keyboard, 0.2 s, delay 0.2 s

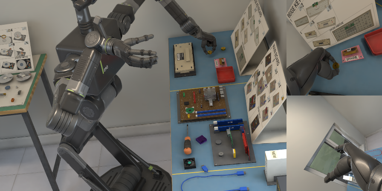R -97 783 1347, 100 -1 6, 6 5 -100, 96, tips 15 -12 123, 21 106 124, 4 106 125, -13 107 122, -28 104 102. L 157 1382 2224, 0 100 0, -95 0 -30, 10, tips 15 -29 124, 15 -64 125, 6 -44 64, -9 -41 58, -21 -40 52. Base. Camera 1435, -10 59 80, 99 16 0

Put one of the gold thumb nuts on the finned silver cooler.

L> a6 r7 s44 q5 x10 little -1 -1 -1
